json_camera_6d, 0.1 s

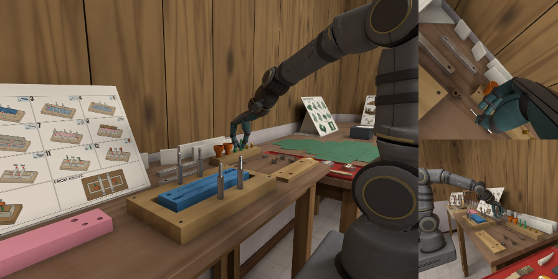R 97 16 750, 0 98 20, -72 -14 68, 8, tips 13 30 104, 20 51 106, 6 50 105. Base. Camera 238, -1 -98 -18
{"arm": {"position": [0.097, 0.016, 0.750], "rotation": [-0.689, 0.150, -0.709, -0.725, -0.137, 0.676], "gripper": 0.008, "thumb": [0.013, 0.030, 0.104], "index": [0.020, 0.051, 0.106], "middle": [0.006, 0.050, 0.105]}, "base": [0.000, 0.000, 0.000]}

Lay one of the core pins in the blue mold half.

{"arm": {"position": [0.110, 0.021, 0.806], "rotation": [-0.714, 0.177, -0.677, -0.700, -0.193, 0.688], "gripper": 0.018, "thumb": [0.013, 0.024, 0.104], "index": [0.021, 0.054, 0.107], "middle": [0.006, 0.055, 0.106]}, "base": [0.000, 0.000, 0.000]}
